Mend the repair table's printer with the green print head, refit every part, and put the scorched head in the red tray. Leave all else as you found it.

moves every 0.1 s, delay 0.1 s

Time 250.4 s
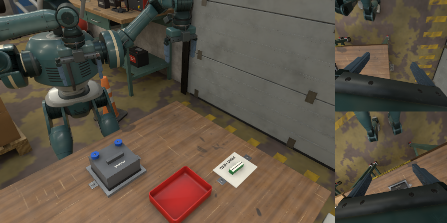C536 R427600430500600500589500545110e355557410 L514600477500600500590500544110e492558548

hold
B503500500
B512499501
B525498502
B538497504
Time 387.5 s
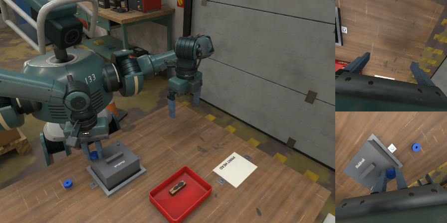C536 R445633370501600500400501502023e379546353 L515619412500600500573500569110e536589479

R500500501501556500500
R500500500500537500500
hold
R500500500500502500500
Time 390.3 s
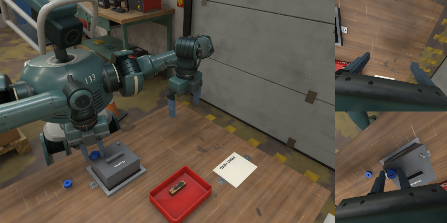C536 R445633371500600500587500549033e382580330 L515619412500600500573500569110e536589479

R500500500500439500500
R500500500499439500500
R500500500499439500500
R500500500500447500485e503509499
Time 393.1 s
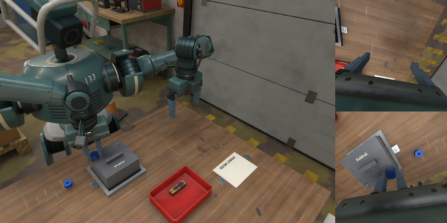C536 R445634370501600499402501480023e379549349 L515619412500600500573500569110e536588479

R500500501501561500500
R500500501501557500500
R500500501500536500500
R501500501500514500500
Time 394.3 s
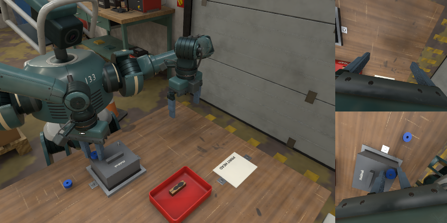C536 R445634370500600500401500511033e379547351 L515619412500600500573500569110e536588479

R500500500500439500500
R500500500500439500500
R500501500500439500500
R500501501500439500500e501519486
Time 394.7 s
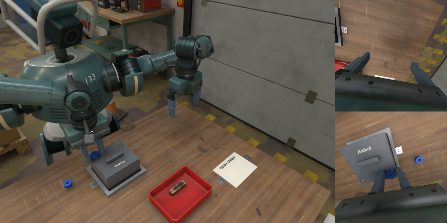C536 R446633370501600500429500430033e378556342 L515619412500600500573500569110e536588479

R500500500500439500500
R500500500499439500500
R500500500500439499500
R500500500500440500500e502517490
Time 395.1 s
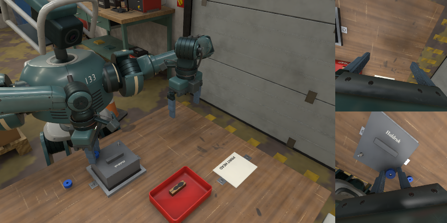C536 R446633371500600500510500400033e379565336 L515619412500600500573500569110e536589479

R500500500500440500500
R500500501499439500500
R500500500500438500500e503516493
R500500500500439500500
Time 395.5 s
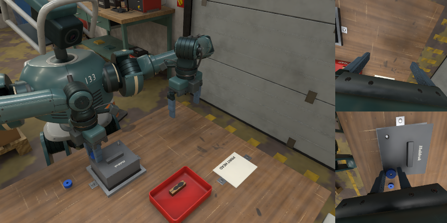C536 R446633371500600500583500444033e380572332 L515619412500600500573500569110e536588479

R500500500500439500500
R499501500500439500500
R500501500500439500500e503513496
R500500500499439500500
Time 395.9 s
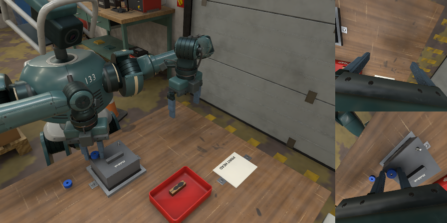C536 R445633371500600500592500539033e382581329 L515619412500600500573500569110e536589479

R500499500499439500500
R500500500500438500500
R500501500500438500500e502512497
R500500500500439500500
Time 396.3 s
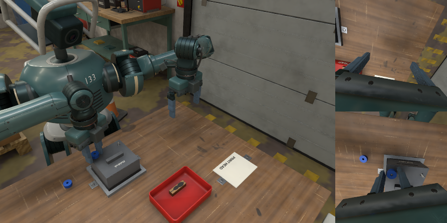C536 R445633371500600500527500596033e383586328 L515619412500600500573500569110e536589479

R500500500499447500485
R500500500500488500500
R500500500500533500500
R500500500500557500500e497485503
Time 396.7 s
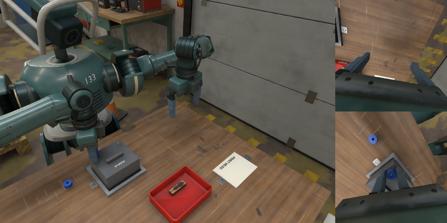C536 R445633371500600499485501599024e384588328 L515619412500600500573500569110e536588479

R500500500500561500500
R500500500500561500500
R500500499500561500500
R500500499501562500500e496485504
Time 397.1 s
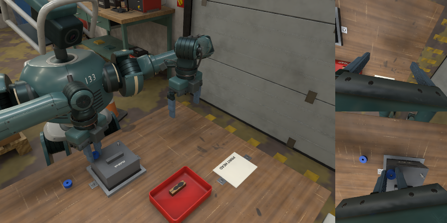C536 R445633371500600499566501575023e383582329 L515619412500600500573500569110e536588479

R500500499501562500500
R500500499500561500500
R500500499500558500500e497484506
R499500499500545500500
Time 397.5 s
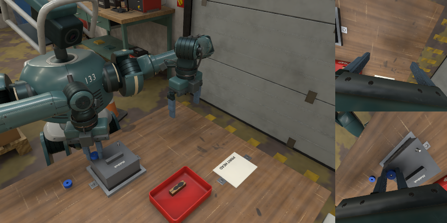C536 R446633371500600500600500496023e381576331 L515619412500600500573500569110e536588479

R499500499500530500500
R499500500500522501500
R499500500500520501500
R499500500500520501500
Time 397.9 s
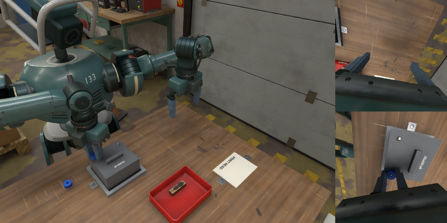C536 R446634371500600501588500453023e380573332 L515619412500600500573500569110e536588479

R498500499500523500500
R498500500500536500500e497488506
R498500500500551501500
R499500500500559501500
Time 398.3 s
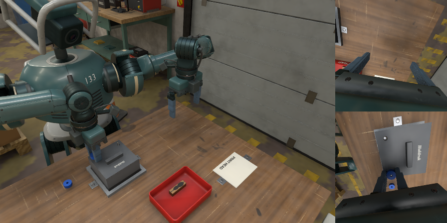C536 R446634371501600501567500425023e379571333 L515619412500600500573500569110e536588479

R499500500500561501500e498480511
R498500500500561501500
R498500500500561501500
R499500500501561500500e498479515
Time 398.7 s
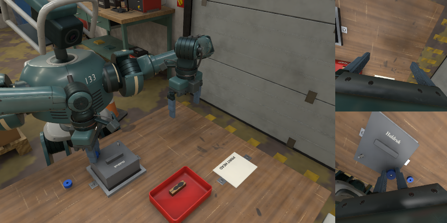C536 R446634370501600500475500403023e379561339 L515619412500600500573500569110e536588479

R499500501501561500500
R499500501500561500500
R500500500500561501500
R500500500501561500500e502479522
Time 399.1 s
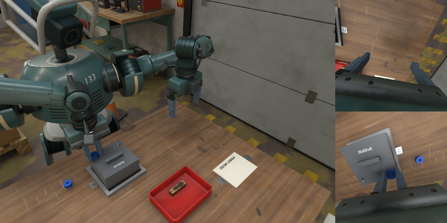C536 R446634370501600499409500458023e379552346 L515619412500600500573500569110e536588479

R500500500501559500500
R500500500500545500500
R500500500500530500500
R500500500500498500500
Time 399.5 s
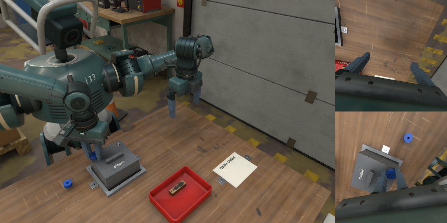C536 R446634370500600499403501525023e379546353 L515619412500600500573500569110e536588479

hold
hold
hold
hold
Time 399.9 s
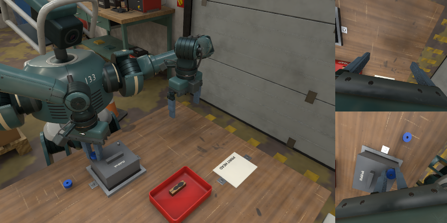C536 R446634370500600499403500523023e379547352 L515619412500600500573500569110e536588479

R500500500500507500500
R500500500500514500500
R500500500500511500500
hold
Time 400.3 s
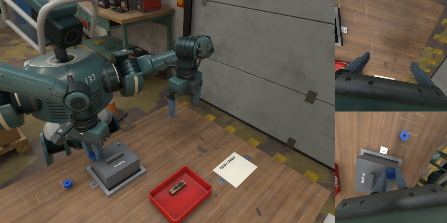C536 R445634370500600499406500535023e380546354 L515619412500600500573500569110e536588479

hold
R500500500500508500500
R500500500500515500500
R500500500500512500500
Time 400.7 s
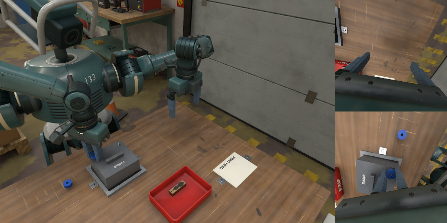C536 R446634370500600499411501545023e380544355 L515619412500600500573500569110e536588479

hold
hold
R500500500500508500500
R500500500500514500500
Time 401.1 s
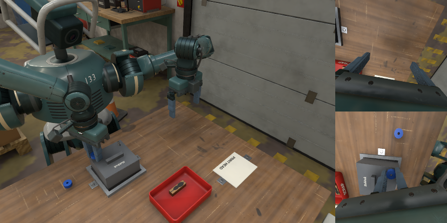C536 R446634370500600499415501552023e380544356 L515619412500600500573500569110e536588479

R500500500500511500500
R500500500500505500500
hold
hold
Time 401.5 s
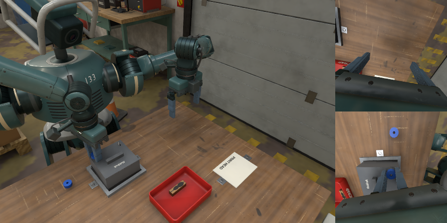C536 R446634370500600499420501561023e380543358 L515619412500600500573500569110e536588479

R500500500500508500500
R500500500500514500500
R500500500500512500500
hold
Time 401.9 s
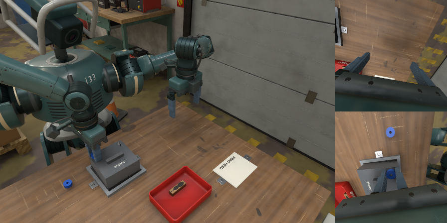C536 R446634370500600499428501570023e381542359 L515619412500600500573500569110e536588479

hold
R499500500500477500510
R499500500500453500500
R500500499500442499500
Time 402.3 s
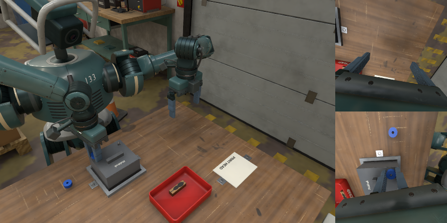C536 R445634371500600499416500554028e380543358 L515619412500600500573500569110e536588479

R500500499500442499500
R500500500500442500500
R500500500500441500500e499519481
R501500500499441500500
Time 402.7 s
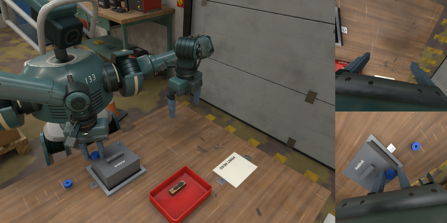C536 R445634370500600500404500473033e379551347 L515619412500600500573500569110e536588479

R500500500499442499500
R500500500500442500500
R499500500500442500500
R500500500500442500500e501517488
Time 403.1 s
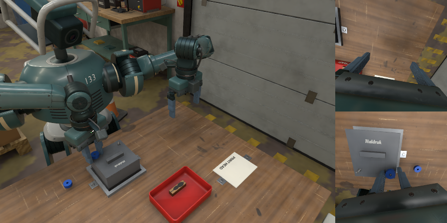C536 R446634370500600500457501410033e378559340 L515619412500600500573500569110e536589479

R500501500500442500500
R500500500500442500500
R500500500500441499500
R500500500500441499500e502516492
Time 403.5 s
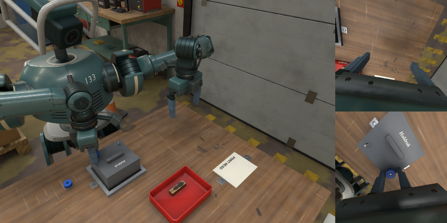C536 R446633371500600501549501413033e379570334 L515619412500600500573500569110e536588479

R500501500500442500500
R500500500500442500500
R500500501500441500500
R500500500499442500500e504513495
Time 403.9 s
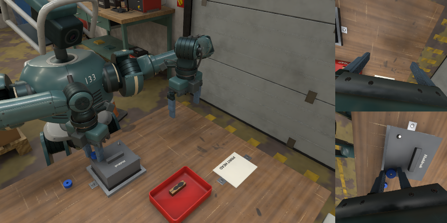C536 R446633371500600501598501479033e381577331 L515619412500600500573500569110e536588479

R500500500499441500500
R500500500500442500500
R500501500500449500485
R500500500500485500500e500501500
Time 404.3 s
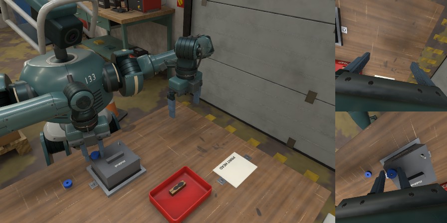C536 R446633371499600500587500550032e382581329 L515619412500600500573500569110e536588479

R499500501500525500500
R499500500500547500500
R499500500500552500500
R500500500500552500500e497485505
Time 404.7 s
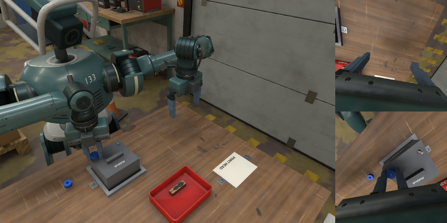C536 R446634371500600500600500509024e381579330 L515619412500600500573500569110e536589479

R500500500501551501500
R500500500501551500500
R500500500500551500500e497485506
R500500500500551501500
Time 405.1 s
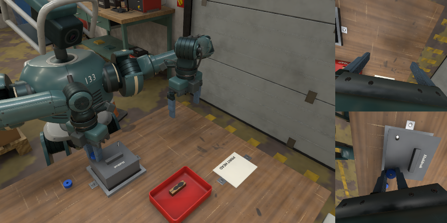C536 R446634371500600501579500439024e380573332 L515619412500600500573500569110e536588479

R500500500501551501500
R500500500501551500500e497485508
R499500500500549500500
R499500500500535501500
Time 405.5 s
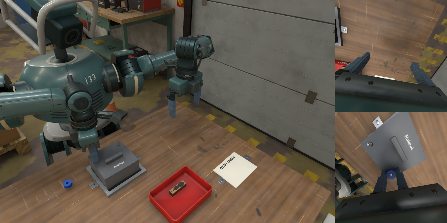C536 R446634371501600500527500404024e379568334 L515619412500600500573500569110e536588479

R500500500501519501500
R500500500501511500500
R500500499500509500500
R500500499500509500500
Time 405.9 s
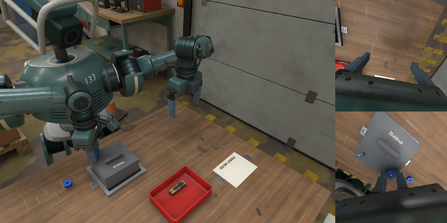C536 R446634371501600500497500400023e379565336 L515619412500600500573500569110e536589479

R500500499500510500500
R500500499500517500500
R500500500500524500500
R500500500500527500500e499490507
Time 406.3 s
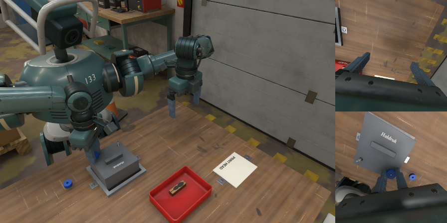C536 R446634371501600500473500404023e379563338 L515619412500600500573500569110e536589479

R500500500501527500500
R500500500501527500500
R500500500500526500500
R500500500500498500500
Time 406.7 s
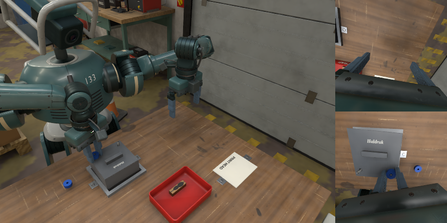C536 R446634371501600500443501418024e378560340 L515619412500600500573500569110e536589479

hold
hold
hold
hold
R500500500500507500500
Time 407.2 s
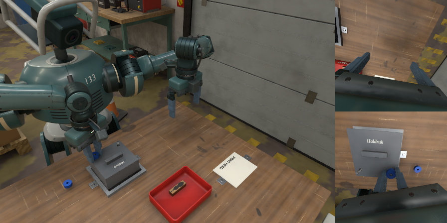C536 R446634371501600500448501415023e379560339 L515619412500600500573500569110e536589479

R500500500500514500500
R500500500500512500500
hold
hold
